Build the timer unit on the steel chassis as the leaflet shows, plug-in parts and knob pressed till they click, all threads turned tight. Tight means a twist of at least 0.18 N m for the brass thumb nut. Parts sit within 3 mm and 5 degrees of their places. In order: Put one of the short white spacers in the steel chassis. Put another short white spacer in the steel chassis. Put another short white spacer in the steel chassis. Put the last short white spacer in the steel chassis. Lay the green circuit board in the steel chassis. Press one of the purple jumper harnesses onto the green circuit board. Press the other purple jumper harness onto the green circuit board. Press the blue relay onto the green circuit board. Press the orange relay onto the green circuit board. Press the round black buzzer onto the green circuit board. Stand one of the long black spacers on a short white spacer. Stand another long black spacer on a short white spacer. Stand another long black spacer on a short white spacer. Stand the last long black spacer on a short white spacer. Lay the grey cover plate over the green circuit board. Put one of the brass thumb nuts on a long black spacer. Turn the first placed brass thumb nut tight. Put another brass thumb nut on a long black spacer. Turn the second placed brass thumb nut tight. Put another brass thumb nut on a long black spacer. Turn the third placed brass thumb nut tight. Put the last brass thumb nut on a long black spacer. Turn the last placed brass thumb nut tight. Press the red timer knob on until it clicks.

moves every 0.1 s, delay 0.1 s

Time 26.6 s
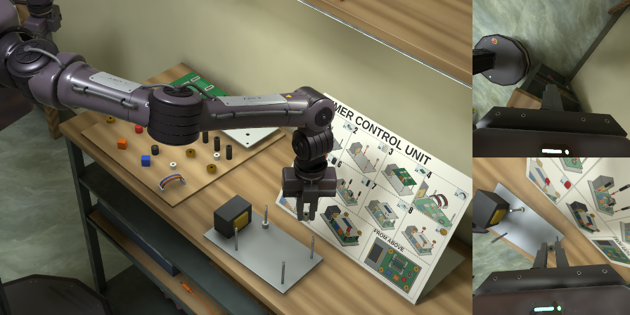C542 R537800528500600500600500501014e470708504 L367798687500600500535500594000e301694679

R509503489
R501505496
R498504499
hold
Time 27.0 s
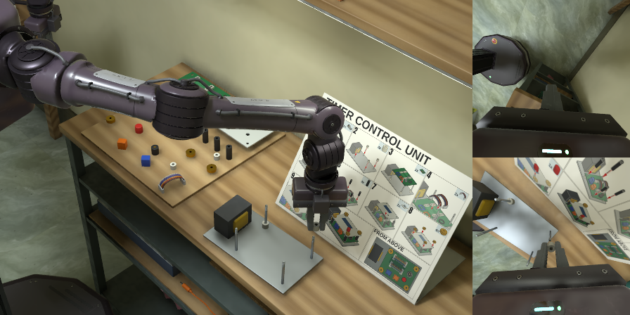C542 R541802523500600500600500501014e472709508 L367798687500600500535500594000e301694679

hold
R498498500
R498500500
R497507500
R496514500
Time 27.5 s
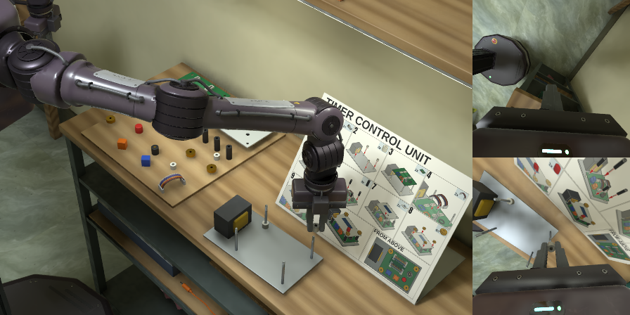C542 R541803523500600500600500501014e472709508 L367798687500600500535500594000e301694679

R497516500
R498514500500500500500
R499512500
R498510500
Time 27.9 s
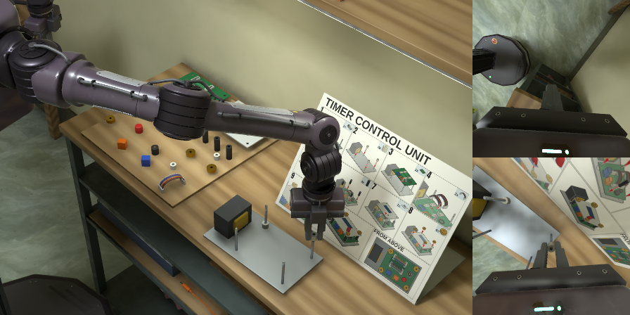C542 R541810523500600500600500501014e473710510 L367798687500600500535500594000e301694679

R498505500
hold
hold
hold
hold
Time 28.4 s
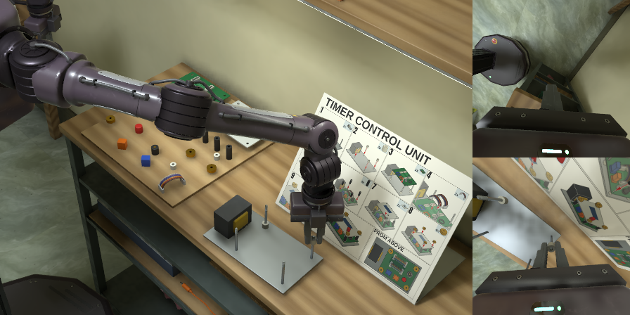C542 R540813524500600500600500501014e473711511 L367798687500600500535500594000e301694679

hold
R497498501
hold
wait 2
R498507501
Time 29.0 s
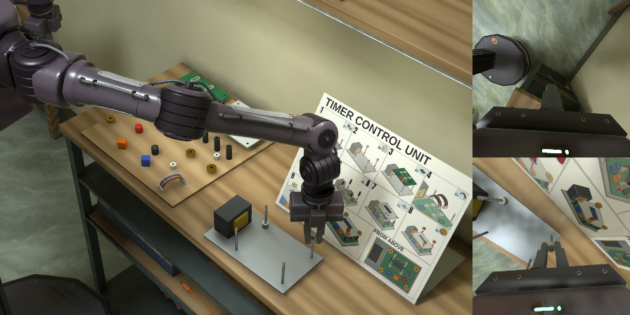C542 R540813524500600500600500501014e473711510 L367798687500600500535500594000e301694679

R498516501
R498521501
R497522501
R497519501
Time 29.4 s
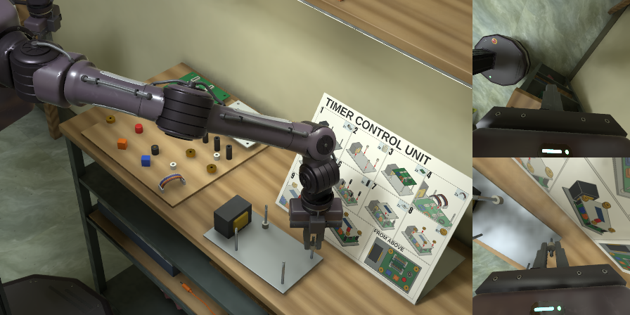C542 R540819524500600500600500501014e474714513 L367798687500600500535500594000e301694679

R498514501500500500510
R498508501500500500507
hold
hold
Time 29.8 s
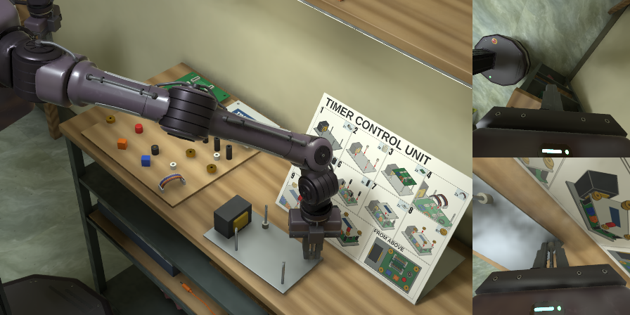C542 R540826524500600499600500501014e475717516 L367798687500600500535500594000e301694679

R498499500
hold
hold
hold
hold
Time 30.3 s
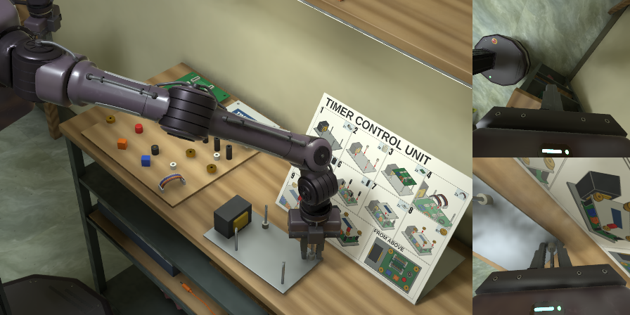C542 R540826524500600500600500501021e475717516 L367798687500600500535500594000e301694679

R498485500
R498471500
R498459499
R497452500
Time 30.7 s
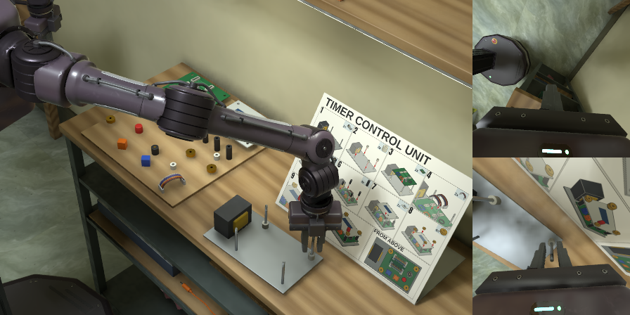C542 R540815524500600500600500501021e473712511 L367798687500600500535500594000e301694679

R493452504
R487457510
R475473520
R465491530500500501503
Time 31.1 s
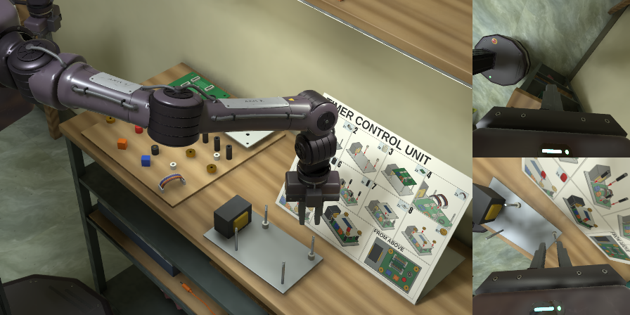C542 R537799527501600500600499501021e470709504 L367798687500600500535500594000e301694679

R460498534
R459499535500500500500
R459499535
R460499534
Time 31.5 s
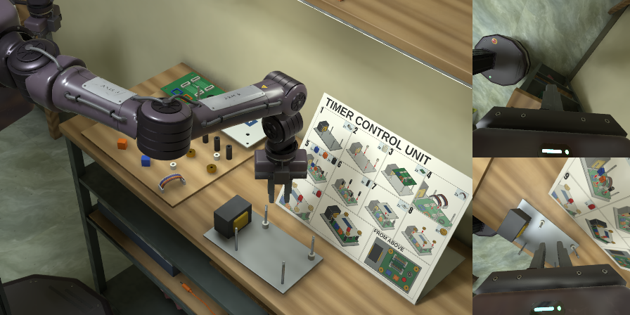C542 R517798545501600500600499501024e465710496 L367798687500600500535500594000e301694679

R460499534
R460499534
R461499535
R460500535
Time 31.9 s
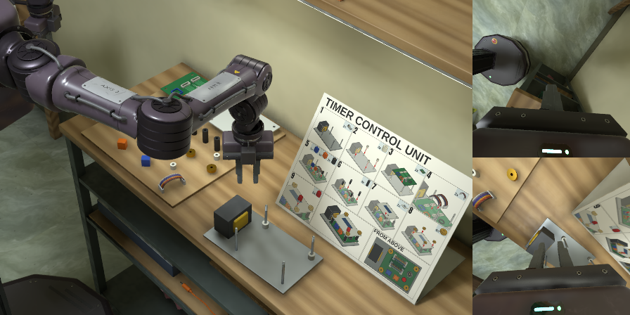C542 R500798560501600500600500501024e467710498 L367798687500600500535500594000e301694679

R460499534501500501503e510494518 Le502501500
R460499534
R461498534
R460500533500500500500
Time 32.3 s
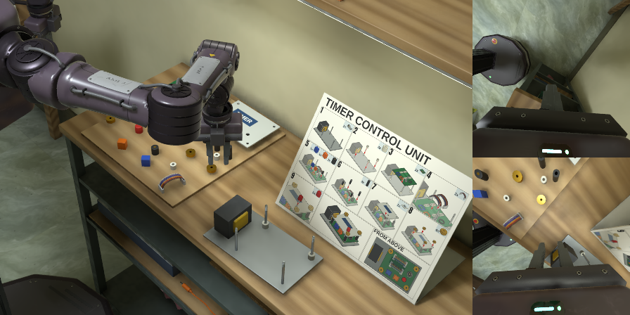C542 R483798576500600500600500501024e472707507 L367798687500600500535500594000e301694679

R461501534
R461504534e513493540
R462511532e511494544
R465520529
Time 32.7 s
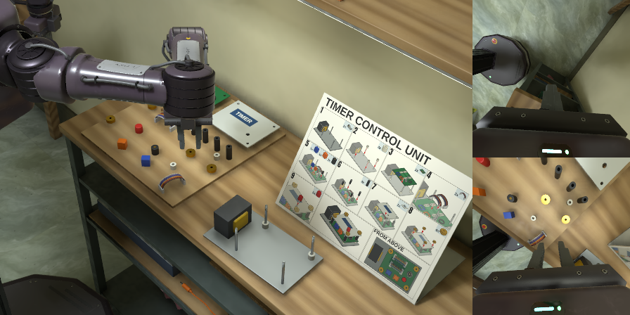C542 R468799589500600500600500501027e476706518 L367798687500600500535500594000e301694679

R473531523
R481537516500500500503
R490535508
R496528503
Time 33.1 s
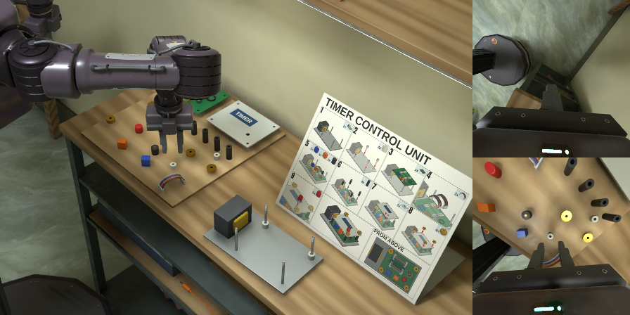C542 R458816599500600499600500501027e479710538 L367798687500600500535500594000e301694679

R499515500
hold
hold
hold
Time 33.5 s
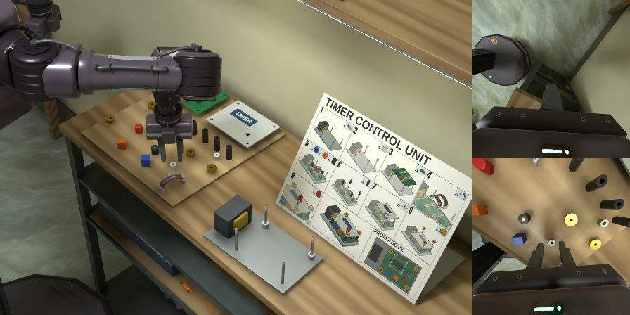C542 R457820599500600500600500501030e479712540 L367798687500600500535500594000e301694679

hold
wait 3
R500500498
hold
hold
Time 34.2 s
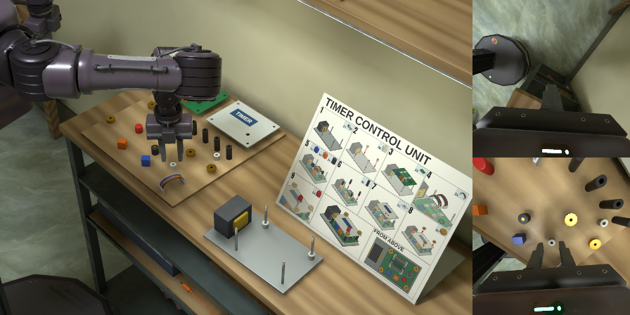C542 R458820599500600500600500501030e479712539 L367798687500600500535500594000e301694679

hold
R500507499
R500514500501500501500
R500514500
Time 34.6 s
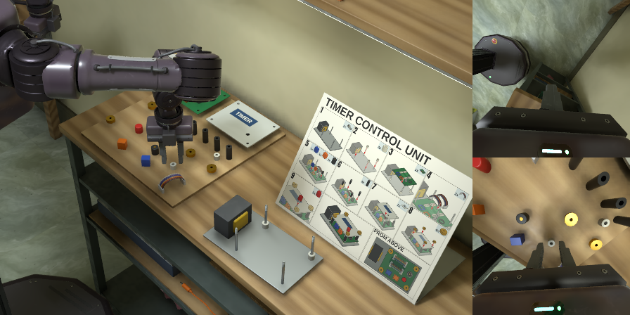C542 R458822599500600500600500501030e479713540 L367798687500600500535500594000e301694679

R500511499500500500469e500502507
R500506499
R500502500
hold
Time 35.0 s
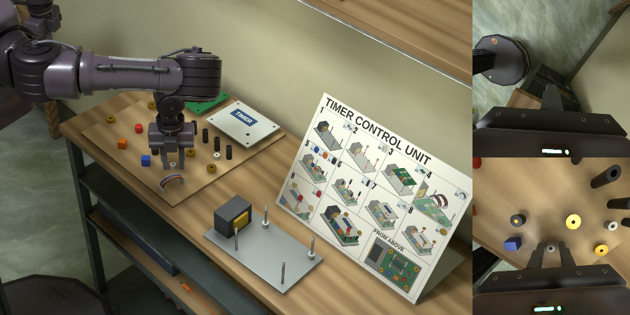C542 R458826599500600500600500501030e478714541 L367798687500600500535500594000e301695679

hold
hold
hold
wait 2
R499487499
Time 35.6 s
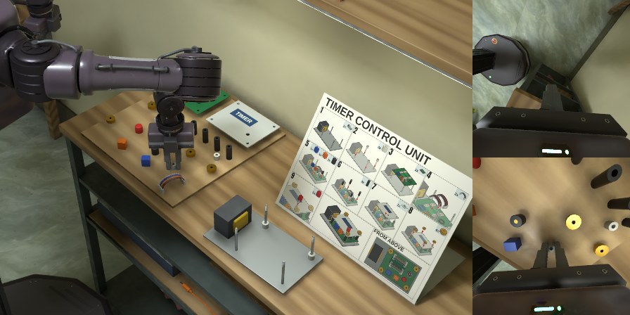C542 R458827599500600500600500501014e478715541 L367798687500600500535500594000e301694679

R500474498
R502464493
R505459488
R511460480
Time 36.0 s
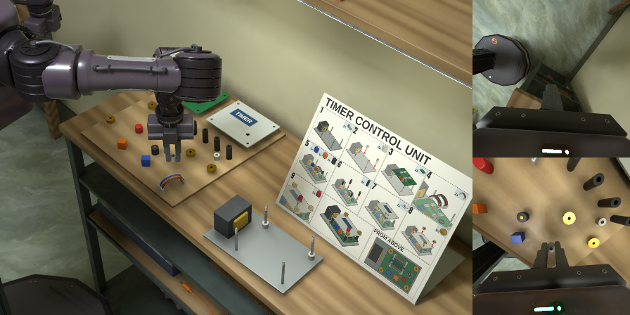C542 R459814597500600501600500501014e478709533 L367798687500600500535500594000e301694679

R515465473
R519475465
R522485461
R524493459
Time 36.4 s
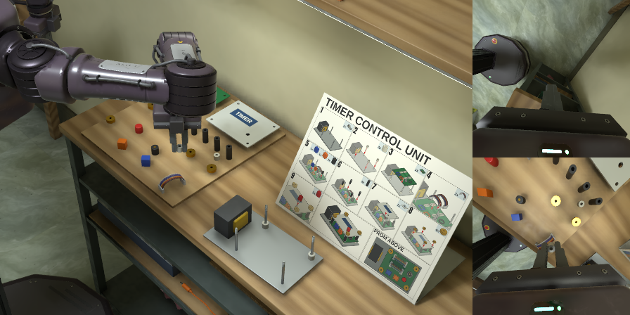C542 R466801584500600501600500501014e474707512 L367798687500600500535500594000e301694679

R524497458
R524499458
R524500458
R524500458
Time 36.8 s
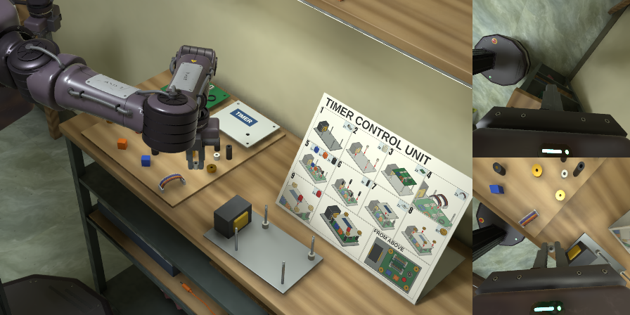C542 R476800568499600501600501501014e467710498 L367798687500600500535500594000e301695679

R524499458
R523499458
R523500458e482497480
R523500460e487491486
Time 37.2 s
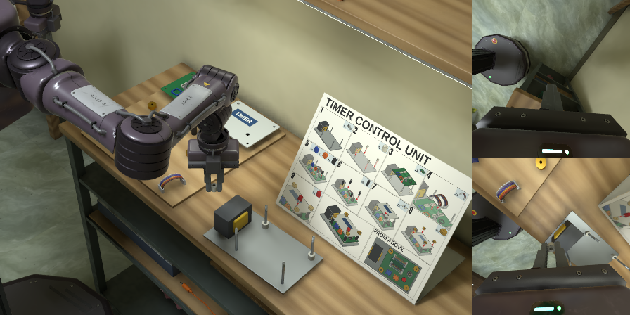C542 R487800549499600501600501501014e456712485 L367798687500600500535500594000e301695679

R521499462e490488490
R517500469500500499500e493489494 Le503498500
R512501477
R506504488
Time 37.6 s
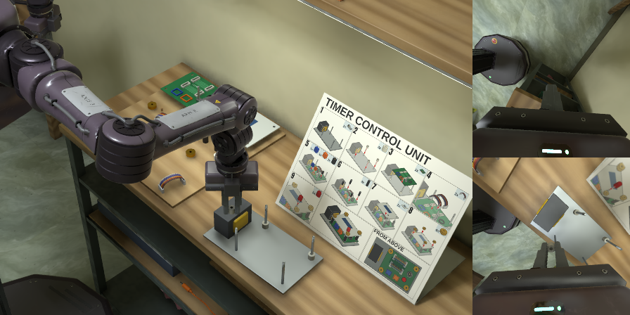C542 R497801531499600501600501501014e450707479 L367798687500600500535500594000e302694679

R501505497
R499504500
hold
hold
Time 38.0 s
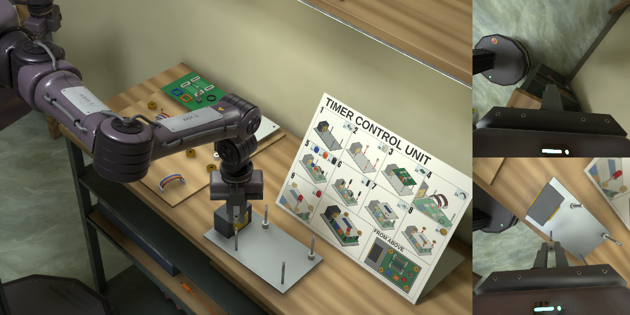C542 R498803530500600501600500501014e450707480 L367798687500600500535500594000e302694679

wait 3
R498499501
hold
hold
R498499500
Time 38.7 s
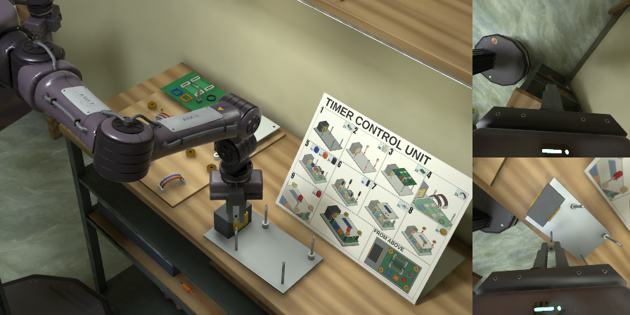C542 R498803530500600501600500501014e450707480 L367798687500600500535500594000e302694679

hold
R499501499
R499508499
R498516500
R499517500
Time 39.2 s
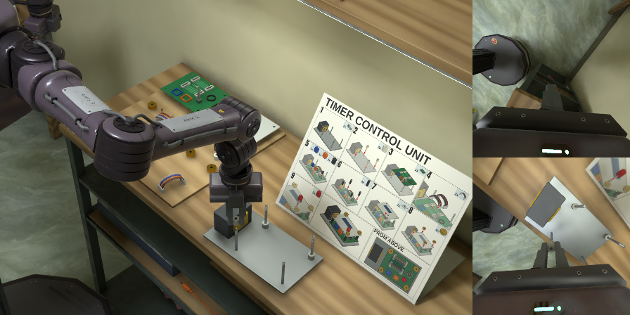C542 R498805530500600500600500501014e451707480 L367798687500600500535500594000e302694679

R499515500
R499513500
R498512500
R498506500
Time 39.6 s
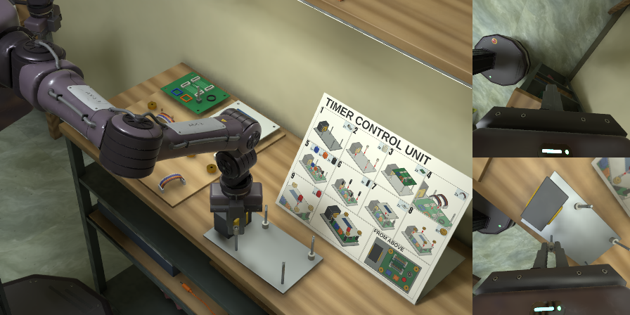C542 R498813530500600500600500501014e453707482 L367798687500600500535500594000e302694679

hold
hold
hold
R498500499
R498497499
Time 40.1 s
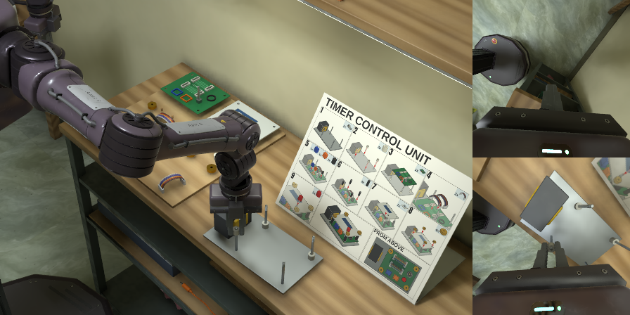C542 R498813530500600501600500501014e453707482 L367798687500600500535500594000e302694679

hold
R499497500
R499499500
R499501500
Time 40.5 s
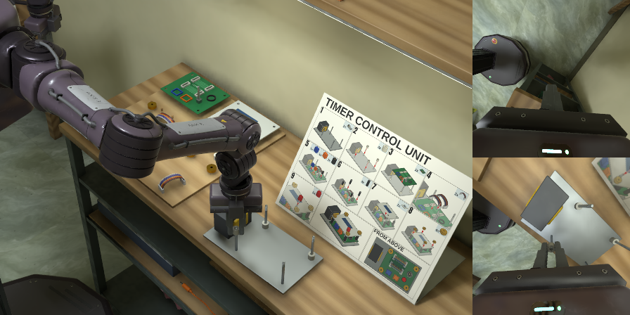C542 R498812530500600501600500501014e453707482 L367798687500600500535500594000e302694679

R499503500499500500500
R499503500
hold
hold
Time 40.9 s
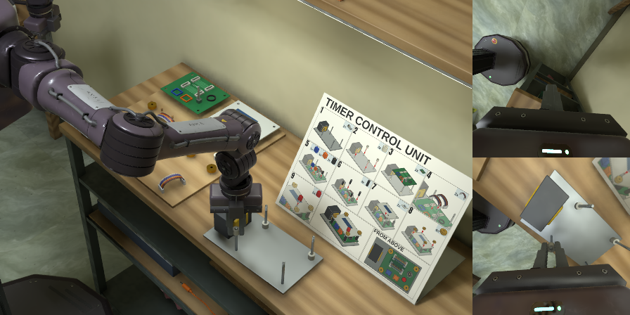C542 R498813530500600500600500501014e454707483 L367798687500600500535500594000e302694679

R499500499
R499497499
hold
hold
R498499500
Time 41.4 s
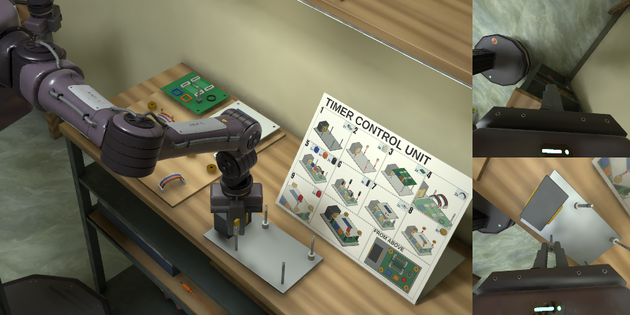C542 R498812530500600500600500501014e453707482 L367798687500600500535500594000e302694679

R499501500
R499503500
R499503500
hold
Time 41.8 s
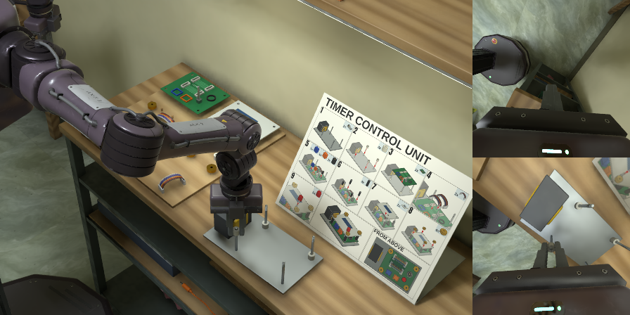C542 R498813530500600500600500501014e454707483 L367798687500600500535500594000e302694679

hold
hold
R498508500
R499517500
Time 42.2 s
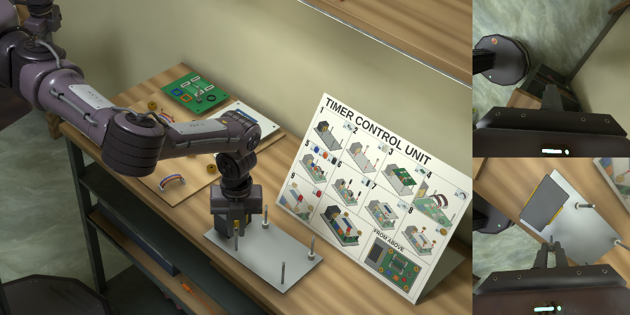C542 R498815530500600500600500501014e455708483 L367798687500600500535500594000e302694679

R499522499
R499522500
R499518500
R498513500501500499510
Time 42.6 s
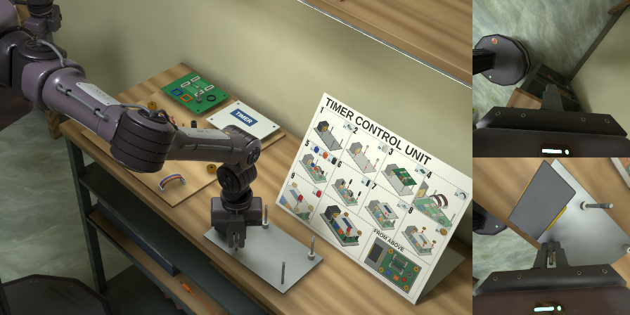C542 R498825530499600500600501501014e458709487 L367798687500600500535500594000e302694679

R498507499500500500508
R498503500500500500500
hold
R499500500
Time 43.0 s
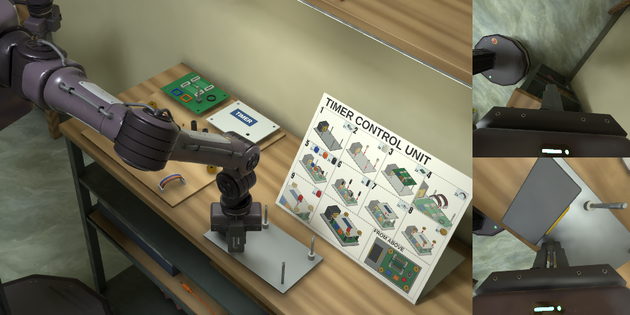C542 R498827530500600500600500501021e459709488 L367798687500600500535500594000e302694679

hold
hold
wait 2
R499485500
R499470500
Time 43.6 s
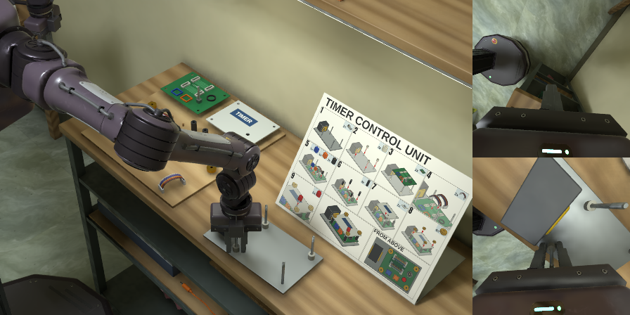C542 R498825530500600500600500501022e458708487 L367798687500600500535500594000e302694679

R498459502500501500500e487498485
R497454507500502500500e488501489
R494460522500506500500
R492472538499510500503
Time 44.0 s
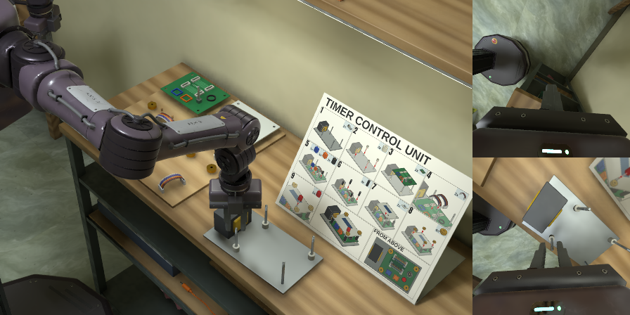C542 R497806534500600501600500496022e453708482 L367798687500600500535500594000e302694679

R492486548499512501500
R491495552500512501500
R490499553500512500500
R489499552500511500505
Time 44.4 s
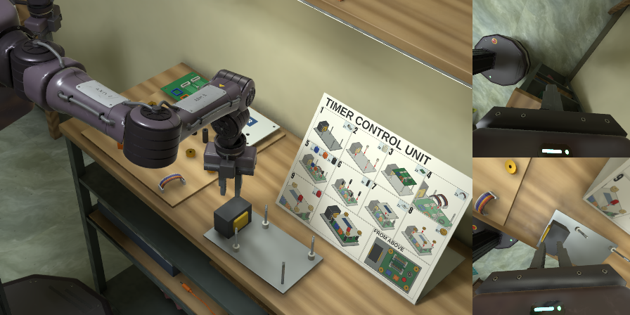C542 R494803554500600500598500480024e461709490 L367798687500600500535500594000e302694679

R489499551501511500500
R489499552501512500500
R489499552500512500500
R490500552500512500500
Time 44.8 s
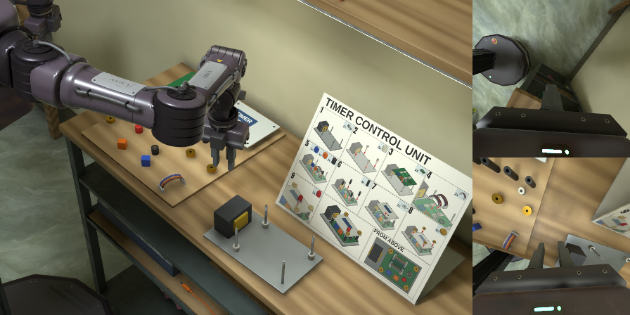C542 R490803580500600500592500461027e474712512 L367798687500600500535500594000e302694679

R491505551500512499500e513505549
R491511549500512499503e510504552
R492520543501511500500
R493528535501510500500
